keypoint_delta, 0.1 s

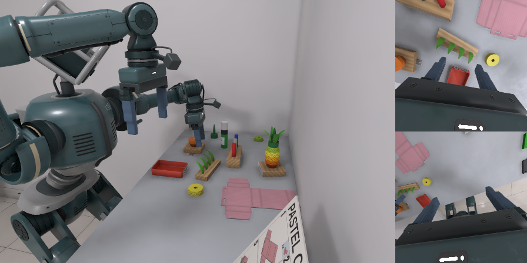R -116 177 549, 0 100 0, -40 0 -91, 110. L 1 390 933, 13 99 -4, -18 -2 -98, 69. Base. Camera 535, -1 35 94, 100 3 0

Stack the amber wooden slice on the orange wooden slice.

R500500500500501499500501499 L509510451500498490524499493 B500500500
